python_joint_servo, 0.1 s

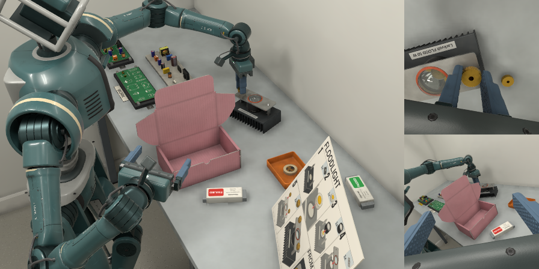R joints 6 46 34 114 -50 90 -36, 348 -296 393, 23 97 -12, 96 -25 -12, 110. L joints 72 61 -82 78 -95 81 -142, 498 419 108, -1 -2 -100, -37 93 -2, 26. Torso joints 488. Base. Camera 583 -1323 1267, -11 78 -61, 99 8 -7
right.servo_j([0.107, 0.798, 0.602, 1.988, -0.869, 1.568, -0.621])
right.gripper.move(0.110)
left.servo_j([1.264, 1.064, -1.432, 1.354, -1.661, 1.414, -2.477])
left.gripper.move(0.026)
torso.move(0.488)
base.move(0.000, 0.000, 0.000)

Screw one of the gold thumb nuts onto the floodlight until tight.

right.servo_j([0.107, 0.798, 0.600, 1.989, -0.871, 1.567, -0.622])
left.servo_j([1.278, 1.070, -1.453, 1.355, -1.656, 1.399, -2.837])
left.gripper.move(0.000)
